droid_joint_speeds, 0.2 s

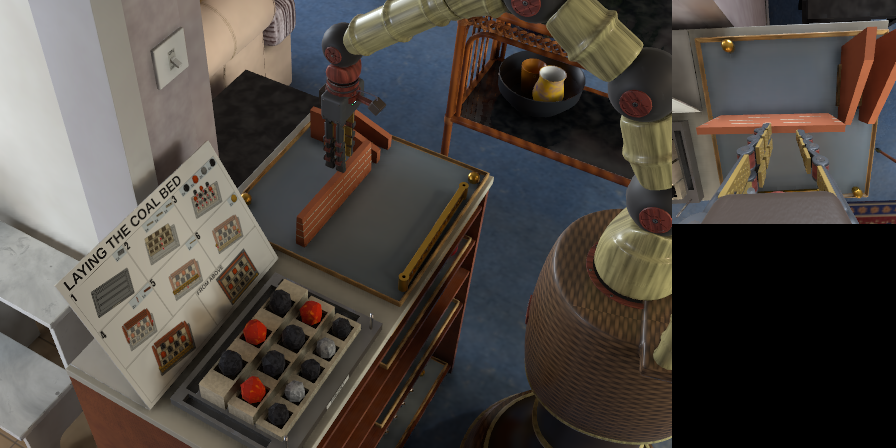R joints 14 24 27 79 0 50 0, 649 -153 142, -1 0 -100, -24 -97 0, 39. Torso joints 219. Base. Camera 297 1135 1369, 18 -65 -73, -96 -28 1

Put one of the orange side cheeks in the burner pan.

[0.32, 0.34, -0.15, -0.40, 0.00, 0.21, -0.32, 0.70, 0.000, 0.000, 0.000, 0.00]
